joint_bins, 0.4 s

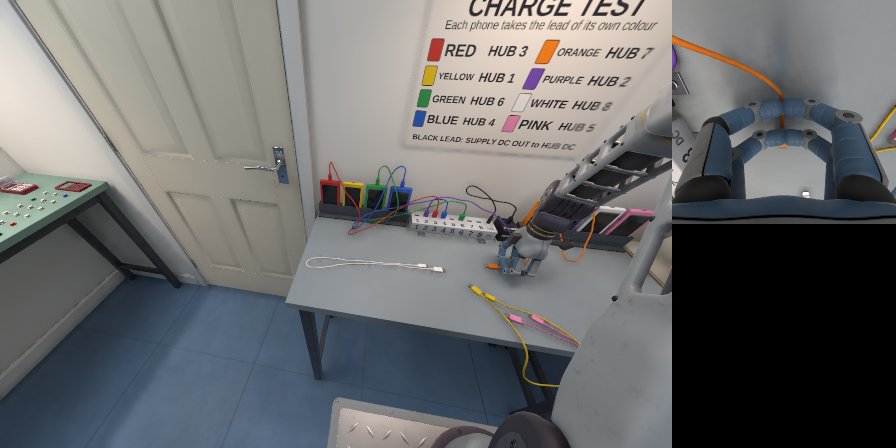R joints 27 42 105 0 33 156, 762 -247 865, 0 0 -100, -100 5 0, 0, tips 18 -7 132, 18 5 133, -18 5 129, -18 -5 129. Torso joints 438. Base. Head 9 42. Camera 282 203 1415, 73 11 -67, 15 -99 0

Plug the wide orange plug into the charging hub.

128 131 128 128 125 128 0 128 128 128 128 128 128 128 128 128 128 128 128 128 128 128 128 128 128
